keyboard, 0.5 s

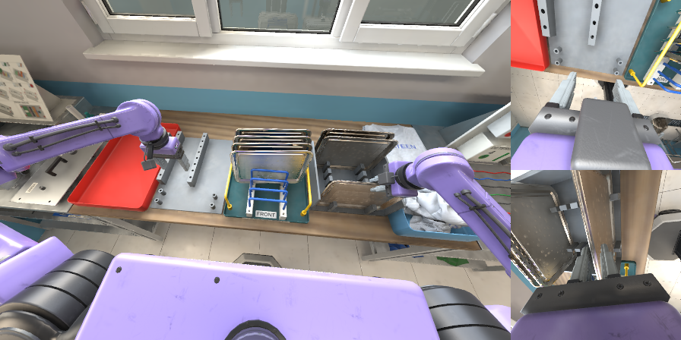R 402 507 257, 2 95 31, -7 31 -95, 21. L -277 490 325, 0 100 0, 100 0 -9, 70. Base. Head 5 58. Camera 1529, 0 85 53, 100 0 0

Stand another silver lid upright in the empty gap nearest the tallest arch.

R> f4 w1 x1
